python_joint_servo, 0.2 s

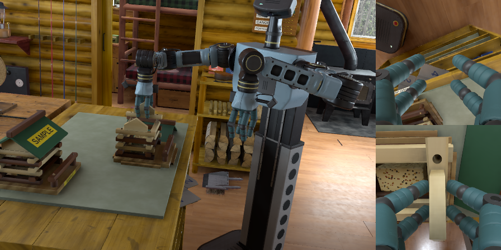R joints 77 42 -70 88 -100 100 -2, 529 -209 152, 0 1 -100, -70 -71 -1, 16, tips 19 -17 129, 19 16 129, -19 16 129, -19 -16 130. L joints 94 55 -79 91 -87 104 59, 505 288 236, 0 0 -100, 93 37 0, 32, tips 19 24 131, 19 -24 131, -19 -24 131, -19 24 131. Torso joints 773. Base. Camera 1328 992 629, -62 -71 -34, -77 63 8
right.servo_j([1.342, 0.728, -1.214, 1.540, -1.747, 1.753, -0.026])
right.gripper.move(0.016)
right.move_thumb(0.019, -0.017, 0.129)
right.move_index(0.019, 0.016, 0.129)
right.move_middle(-0.019, 0.016, 0.129)
right.move_ring(-0.019, -0.016, 0.130)
left.servo_j([1.649, 0.955, -1.380, 1.594, -1.517, 1.819, 1.032])
left.gripper.move(0.032)
left.move_thumb(0.019, 0.024, 0.131)
left.move_index(0.019, -0.024, 0.131)
left.move_middle(-0.019, -0.024, 0.131)
left.move_ring(-0.019, 0.024, 0.131)
torso.move(0.773)
base.move(0.000, 0.000, 0.000)

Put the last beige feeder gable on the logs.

right.servo_j([1.329, 0.728, -1.220, 1.539, -1.756, 1.737, -0.028])
right.gripper.move(0.001)
right.move_thumb(0.019, -0.005, 0.125)
right.move_index(0.019, -0.003, 0.121)
right.move_middle(-0.019, -0.003, 0.121)
right.move_ring(-0.019, 0.002, 0.122)
left.move_index(0.019, -0.024, 0.130)
